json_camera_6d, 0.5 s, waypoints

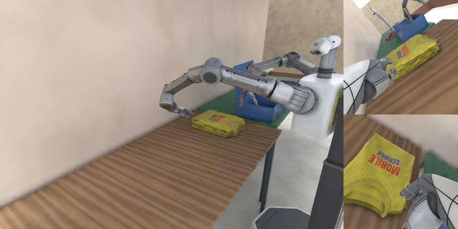R 556 -73 1616, 19 97 15, -58 -1 81, 104, tips 9 -10 133, 25 110 135, 7 112 136, -12 113 131. L 68 57 1446, 11 87 47, -58 45 -68, 39, tips 31 -105 101, 29 -155 104, 5 -166 110, -19 -157 106. Base. Camera 741, -2 -93 -36
{"right": {"position": [0.556, -0.073, 1.616], "rotation": [-0.790, 0.243, -0.564, -0.582, -0.006, 0.813], "gripper": 0.104, "thumb": [0.009, -0.010, 0.133], "index": [0.025, 0.110, 0.135], "middle": [0.007, 0.112, 0.136], "ring": [-0.012, 0.113, 0.131]}, "left": {"position": [0.068, 0.057, 1.446], "rotation": [0.809, 0.196, -0.554, -0.577, 0.447, -0.684], "gripper": 0.039, "thumb": [0.031, -0.105, 0.101], "index": [0.029, -0.155, 0.104], "middle": [0.005, -0.166, 0.110], "ring": [-0.019, -0.157, 0.106]}, "base": [0.000, 0.000, 0.000]}

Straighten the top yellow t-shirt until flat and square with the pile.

{"done": true}
